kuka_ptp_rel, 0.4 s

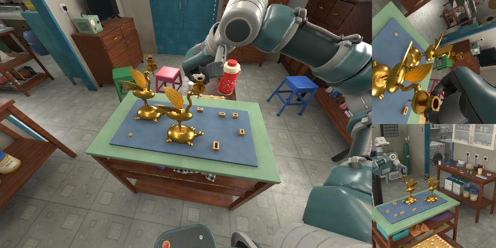R joints 107 56 -80 116 84 -74 -1, 519 -131 340, 31 -27 -91, 56 82 -5, 12, tips 14 27 124, 15 64 125, 6 45 63, -10 43 56, -22 42 51. Torso joints 648. Base. Camera 130 -18 586, 64 -11 -76, -18 -98 0

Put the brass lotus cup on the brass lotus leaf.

PTP_REL {A1 -0.03, A2 0.08, A3 0.00, A4 0.17, A5 -0.05, A6 0.01, A7 0.10}
GRIP(13.3)
SET_thumb({thumb_x -2.3, thumb_y -18.5, thumb_z 5.2})
SET_index({index_x -2.6, index_y 17.6, index_z 5.2})
